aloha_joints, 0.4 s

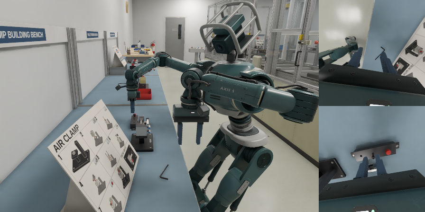R joints 113 50 -120 99 -77 76 55, 477 -271 91, 0 0 -100, -21 -98 0, 21. L joints 118 76 -104 114 101 -99 -64, 383 358 180, 1 0 -100, 98 -21 1, 50. Torso joints 336. Base. Camera 661 1001 517, -25 -92 -30, -97 26 0
[2.065, 1.321, -1.810, 1.983, 1.770, -1.737, -1.123, 0.45, 1.971, 0.878, -2.091, 1.720, -1.347, 1.332, 0.956, 0.19, 0.336, 0.000, 0.000, 0.000]

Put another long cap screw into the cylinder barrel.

[2.065, 1.321, -1.810, 1.983, 1.770, -1.736, -1.123, 0.45, 1.938, 0.882, -2.101, 1.720, -1.373, 1.299, 0.957, 0.22, 0.336, 0.000, 0.000, 0.000]
